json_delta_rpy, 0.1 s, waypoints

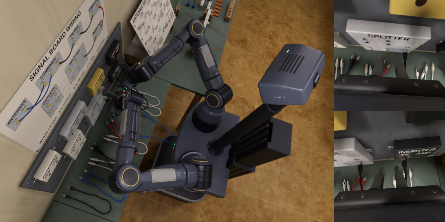R 554 -107 1003, 57 -1 -82, -1 -100 0, 24. L 555 34 1003, 57 -1 -82, -1 -100 0, 24. Base. Camera 286 410 1985, 0 -43 -91, -94 -31 15

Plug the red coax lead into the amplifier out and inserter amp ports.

{"right": {"position": {"x": -28.3, "y": 22.3, "z": -20.0}}, "left": {"position": {"x": -6.2, "y": 19.0, "z": -20.0}, "rotation": {"roll": 0.0, "pitch": -0.1, "yaw": 0.1}, "grip": 0.19}, "base": {"forward": -0.2, "left": 0.9, "turn_left": 0.0}}
